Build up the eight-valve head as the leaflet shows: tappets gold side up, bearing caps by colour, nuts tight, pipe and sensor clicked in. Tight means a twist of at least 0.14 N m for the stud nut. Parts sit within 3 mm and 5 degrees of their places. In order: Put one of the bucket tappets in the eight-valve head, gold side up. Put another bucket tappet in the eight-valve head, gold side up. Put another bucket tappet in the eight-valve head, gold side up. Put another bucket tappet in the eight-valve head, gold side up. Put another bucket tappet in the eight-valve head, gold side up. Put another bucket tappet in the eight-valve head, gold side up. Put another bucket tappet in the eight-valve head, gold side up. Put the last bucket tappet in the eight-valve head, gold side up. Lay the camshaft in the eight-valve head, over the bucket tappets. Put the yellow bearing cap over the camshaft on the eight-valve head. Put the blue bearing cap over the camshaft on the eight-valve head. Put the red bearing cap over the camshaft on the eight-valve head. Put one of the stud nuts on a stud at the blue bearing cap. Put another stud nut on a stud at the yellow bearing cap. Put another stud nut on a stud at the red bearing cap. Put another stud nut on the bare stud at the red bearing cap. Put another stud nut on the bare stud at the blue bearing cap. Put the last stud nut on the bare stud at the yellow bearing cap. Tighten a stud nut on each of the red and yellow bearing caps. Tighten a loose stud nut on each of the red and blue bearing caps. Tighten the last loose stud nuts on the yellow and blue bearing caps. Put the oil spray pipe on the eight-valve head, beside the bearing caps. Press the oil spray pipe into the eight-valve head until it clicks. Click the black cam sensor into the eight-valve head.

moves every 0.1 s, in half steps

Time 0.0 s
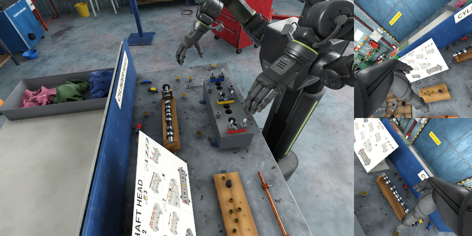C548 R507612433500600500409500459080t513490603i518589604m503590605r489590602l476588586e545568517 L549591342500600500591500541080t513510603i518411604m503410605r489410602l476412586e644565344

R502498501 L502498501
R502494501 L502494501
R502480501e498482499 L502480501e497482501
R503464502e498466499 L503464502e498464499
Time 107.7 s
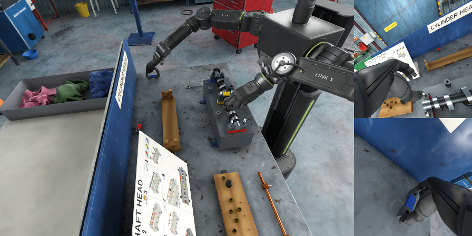C548 R449687520500600500400500508047t512499605i513580606m505538553r491534548l482534543e538613543 L546630377486597519594507533036t512485604i520436605m505436605r492466556l482467550e633593327

B470550449
B470551448
B472548450
B475543456
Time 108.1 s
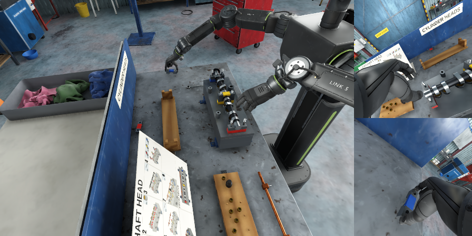C548 R480686530499600500403499523047t512499605i513580606m505538553r491534548l482534543e571614539 L553630374489597521598507517036t512485604i520436605m505436605r492466556l482467550e631592312

B479534465
B485523476
B493511488
hold
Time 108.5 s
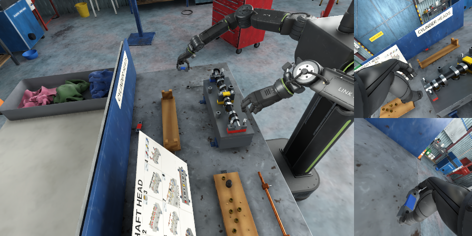C548 R497686533499600501405499530047t512499605i513580606m505538553r491534548l482534543e588614536 L557630372491597522599507510036t512485604i520436605m505436605r492466556l482467550e629592304

R498504506
hold
hold
hold
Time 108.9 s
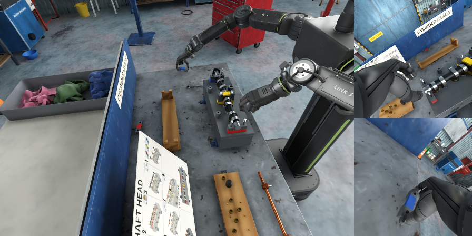C548 R496687535500600500405500530047t512499605i513580606m505538553r491534548l482534543e588614536 L556630373491597521599507510036t512485604i520436605m505436605r492466556l482467550e629592304

hold
hold
hold
hold
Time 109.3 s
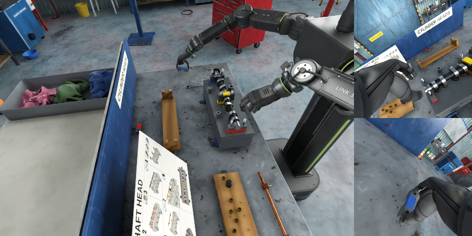C548 R496687534500600500405499530047t512499605i513580606m505538553r491534548l482534543e588614536 L556630373491597522599507510036t512485604i520436605m505436605r492466556l482467550e629592304

Rt504539495r500501499l500501500
hold
hold
hold
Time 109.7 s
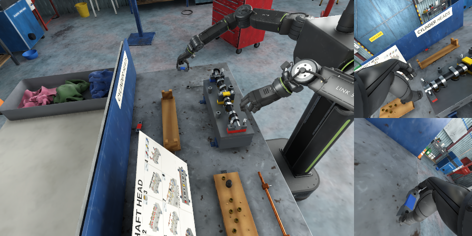C548 R496687534500600500405499530047t514499605i513580606m505538553r491535547l482535543e588614536 L557630373491597522599507510036t512485604i520436605m505436605r492466556l482467550e629592304

hold
Lt500504501i499495501m500506498
Lt500512501i497486501m499517488
Lt500520500i495479500m500526471
Lt501521498i495481498m500520464
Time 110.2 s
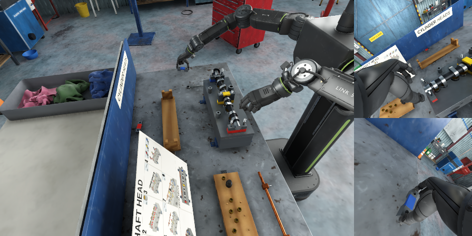C548 R496687534500600500405500530047t514499605i513580606m505538553r491535547l482535543e588614536 L556630373491597521599507510045t512496605i517422606m504454591r492466556l482467550e629592304

Lt500514498i495489498m501509472
Lm501502489
Rt502540495i502465498r500501500 Lm500500495
Lt500501500i500499500
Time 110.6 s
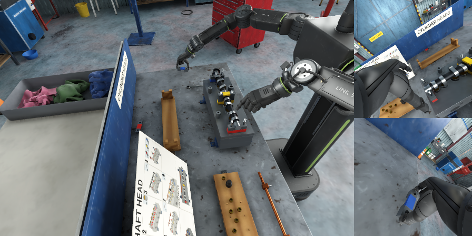C548 R496687534500600500405500530047t514499605i513580606m505538553r492536547l482535543e588614536 L556630373491597521599507510060t512510603i513412604m505464564r492466556l482467550e629592304

hold
Lm500500499
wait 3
R504476498
R506454494
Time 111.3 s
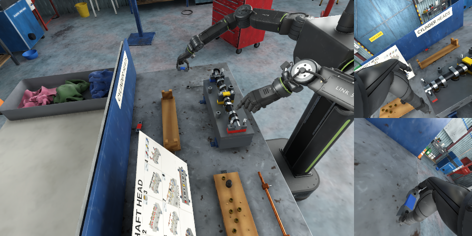C548 R496686534500600500405500530047t514499605i513580606m505538553r492536547l482535543e588613536 L556630373491597521599507510061t513511603i513411604m505463562r492466556l482467550e629592304

R518434476500496500500
R532426452500492500500
R551424424500488500500t501540495
R566424402500486500500
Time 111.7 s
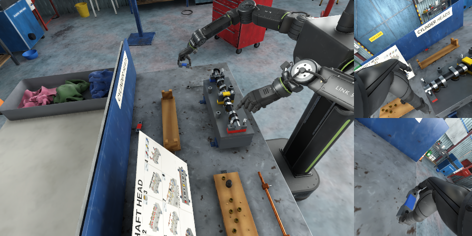C548 R499677530500600500404499528047t514499605i513580606m505538553r492536547l482535543e593609540 L556630373491597521599507510061t513511603i513411604m505463562r492466556l482467550e629592304

R574426389500484500500e540466527
R579426382500482500500
R580426380500480500500
R581426379500480500500
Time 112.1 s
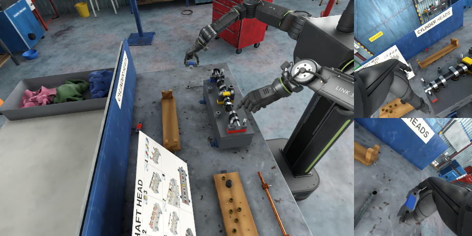C548 R511664510499600501402498518047t512499605i513580606m505538553r492536547l482535543e599604544 L556630373491597522599507510061t513511603i513411604m505463562r492466556l482467550e629592304

R581426379498480499500
R581426379498480499500e501470496
R581426379499480497500e488464485
R581428379501482498500e482460481
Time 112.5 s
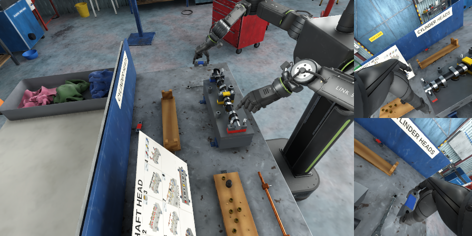C548 R524652491498600500400498508047t512499605i513580606m505538553r492536547l482535543e600600544 L556630373491597521599507510061t513511603i513411604m505463562r492466556l482467550e629592304

R580428380501482498500e476456474
R579430385500482500500e473452468
R571440398498482499500e477444466
R559454415499486497500e478444464
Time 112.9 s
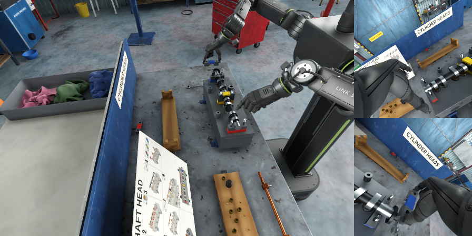C548 R536641472498600501400498498047t512499605i513580606m505538553r492536547l482535543e596592540 L556630373491597522599507510061t513511603i513411604m505463562r492466556l482467550e629592304

R542480441499490497500
R527504463
R515516481
R507518493
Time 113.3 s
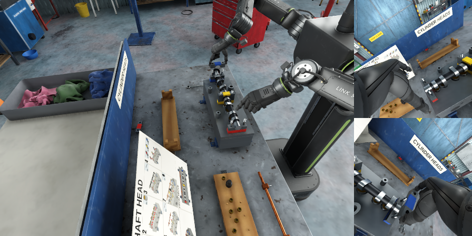C548 R541640464499600501400499494047t512499605i513580606m505538553r492536547l482535543e594588536 L556630373491597522599507510061t513511603i513411604m505463562r492466556l482467550e629592304

hold
hold
hold
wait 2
Rt504540495
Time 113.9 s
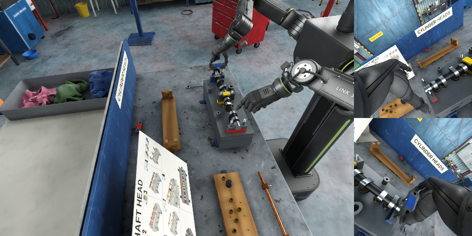C548 R541641464499600500400499494047t512499605i513580606m505538553r492536547l482535543e593588536 L556630373491597522599507510061t513511603i513411604m505463562r492466556l482467550e629592304

R502500504
hold
hold
hold
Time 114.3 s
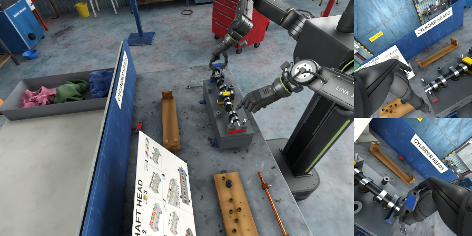C548 R541641464499600500400499494047t513499605i513580606m505538553r492536547l482535543e593589537 L556630373491597522599507510061t513511603i513411604m505463562r492466556l482467550e629592304

hold
R502502501503498499500
R502504501504498498500
R502508501
R503510499
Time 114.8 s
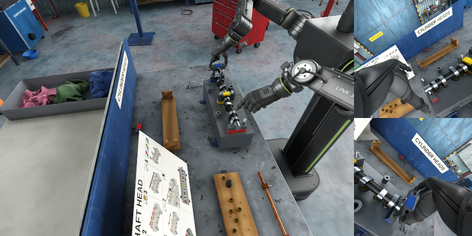C548 R541642465500600502400500493047t513499605i513580606m505538553r492536547l482535543e593589536 L556630373491597522599507510061t513511603i513411604m505463562r492466556l482467550e629592304

R503510499
R503510499
R502508501
hold
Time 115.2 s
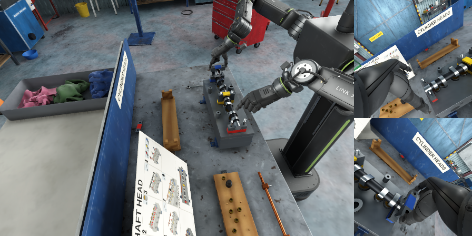C548 R541644464500600502400500493047t513499605i513580606m505538553r492536547l482535543e592589536 L556630373491597522599507510061t513511603i513411604m505463562r492466556l482467550e629592304

hold
hold
hold
R503512499
R503528499
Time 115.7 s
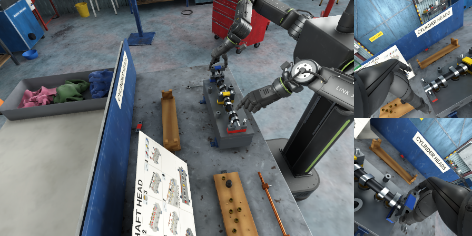C548 R541645465500600502400500493047t513499605i513580606m505538553r492536547l482535543e592590536 L557630373491597522599507510061t513511603i513411604m505463562r492466556l482467550e629592304

R503538499
R502540501t501531498i501474500
R502528501t500510501i500491501
Rt500499500i500501500
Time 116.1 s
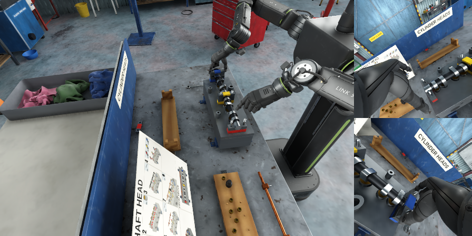C548 R541651464500600502400500493048t513498605i513581606m505538553r492536547l482535543e591592536 L556630373491597522599507510061t513511603i513411604m505463562r492466556l482467550e629592304

Rt500499500i500501500
R504496501t500499500i500501500
R504480501t500499500i500501500e504486498
R502466501t500498500i500502499
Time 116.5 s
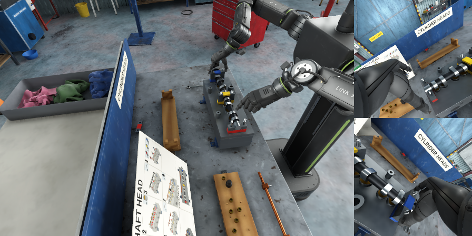C548 R542650465500600502400500493052t513496604i513583606m505538553r492536547l482535543e591592536 L556630373491597522599507510061t513511603i513411604m505463562r492466556l482467550e629592304

R502458501
R502458501t500496500m500499504r500500501l500499501
R502468501i500504499m500499506r500498505l500498504
Rm500499506r500499504l500499503
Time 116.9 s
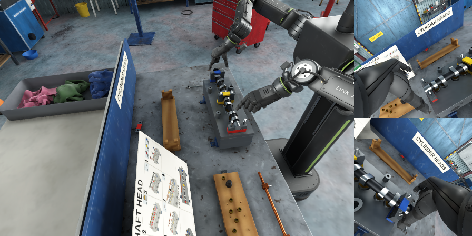C548 R541644465500600502400500493055t513492604i513583606m505537558r492535550l482533545e593590536 L557630373491597522599507510061t513511603i513411604m505463562r492466556l482467550e629592304

Ri500505499m500500505
Rr500499503l500500501
Rm500500502l500500501
Rr500499503
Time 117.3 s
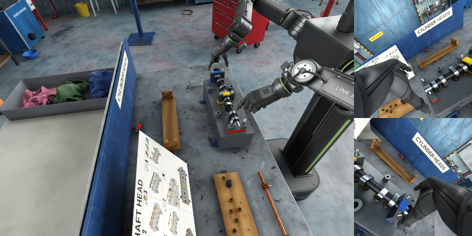C548 R541644465500600502400500493056t513492604i513585605m505537561r492533553l481533547e593589536 L556630373491597522599507510061t513511603i513411604m505463562r492466556l482467550e629592304

Rm500500501l501500501 B502500503
Rl501500501 B509501514
Rr500500501l500500501 B518503528
R496502495501500498500l500500501 B527505542
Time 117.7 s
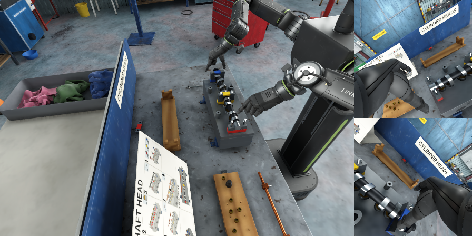C548 R537643459500600502401500488056t513492604i513585605m505537562r492533555l482533548e584589532 L556629368490597521599508514061t513511603i513411604m505463562r492466556l482467550e631592302

R494502494l500500501 B534507553
Rl500500501 B540508563
B544509569
B546510572
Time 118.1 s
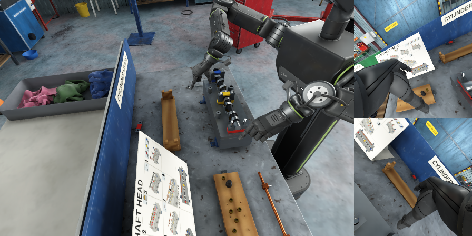C548 R514644425500600502405501468056t513492604i513585605m505537562r492533555l482533549e550589510 L552630340486597518594507535061t513511603i513411604m505463562r492466556l482467550e638592293

B545510571
Rl501499501 B542509567
B538508561
B533507551
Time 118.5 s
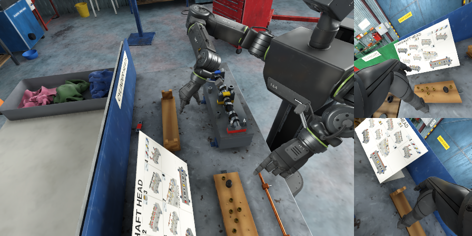C548 R501644389500600502414501450056t513492604i513585605m505537562r492533555l482533550e518589479 L554630313482597516585507552061t513511603i513411604m505463562r492466556l482467550e649592284

B525505539
B516503525
B507501511
hold
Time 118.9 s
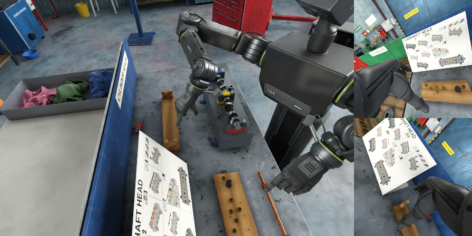C548 R498644377499600503417501444056t513492604i513585605m505537562r492533555l482532550e507589465 L557630305481597514581507558061t513511603i513411604m505463562r492466556l482467550e654592282

R503498507
hold
hold
hold
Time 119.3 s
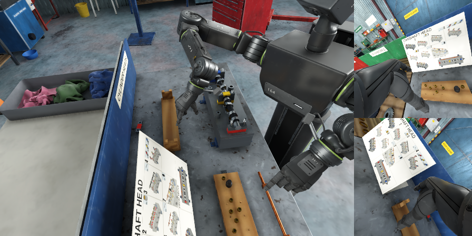C548 R498644378499600502417501444056t513492604i513585605m505537562r492533555l482532550e507589465 L557630305481597514581507558061t513511603i513411604m505463562r492466556l482467550e654592282

hold
hold
hold
hold
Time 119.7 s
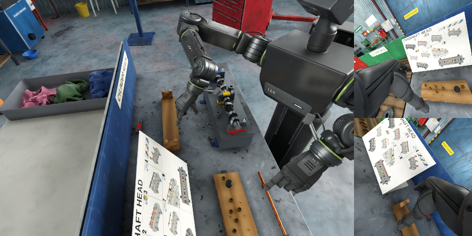C548 R498644378499600502417501444056t513492604i513585605m505537562r492533555l482532550e507589465 L557630305481597514581507558061t513511603i513411604m505463562r492466556l482467550e654592282

hold
R483510511501492503500 L492516504497512501500t500498501i500502501
R463522523504484505500t500498499i500504499 L484536509496524499500t500493501i500507501
R432540541506472509500 L471564514491544499500t500489501i500511501
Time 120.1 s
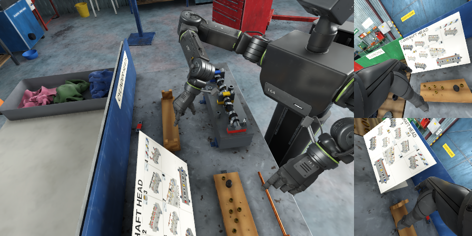C548 R495646379498600503420500440058t513491604i513587604m505537562r492533555l482532550e507591467 L555633306483597514586508551055t512507604i513416605m505463562r492466556l482467550e653593281

R407554556507462512500 L459588518487558498500t500488501i499512501
R389566565507456514500 L451606520484570499500i499513500
R380570571508452517500e522546560 L447616522484578499500t500495499i500512500e431516488
R375574575508450517500 L446622524484582499500t500496499i500511500e417514490
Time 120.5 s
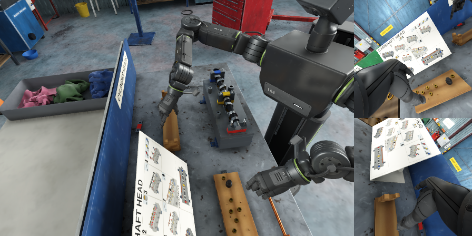C548 R477656389490599506437498422060t513490603i513589604m505537562r492533555l482532550e510599477 L547650309490599512599509514035t513496605i512432605m505463562r492466556l482467550e645596279

R375574575508448520500 L446622524483582501500t500492499i500512500e402514495
R374574577508448520500e505540518 L446622524483582501500t500491500i500505500
R372572576508448520500e498538503 L447620522483578501500t500491500i500506500
R372572576509448518500 L453610519486570500500t500490500i500504500
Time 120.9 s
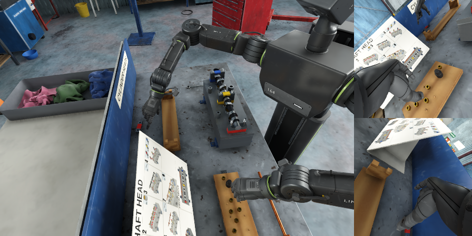C548 R456669401479598506463498407060t513490603i513589604m505537562r492533555l482532550e511605481 L538670312495600506595507469021t513486605i513441606m505464562r492466556l482467550e630598279

R375572573508450520500 L462600518489556502500t500498499i500505499
R387568564507454519500 L475584512493538503500t501487497i502516496m500500498r500500498l500500499
R408566554504462515500 L488568507496520502500t500497500i500501500m500500501r500501500l500501500
R439562537502474511500 L498544503t500497501m500500501
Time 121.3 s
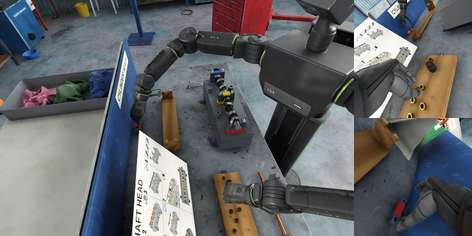C548 R438680411470595504486500401060t513490603i513589604m505537562r492533555l482532550e508612476 L534683314496600503586505450009t513478604i513449604m505464562r492466555l482467549e619607279

R468556519503484507500 L502522501t500494499i500502499m500500501r499500500l501500500
R490540508 Lt499500500i500497500r500499500l500500501
L503500499500500500500t500501500
hold
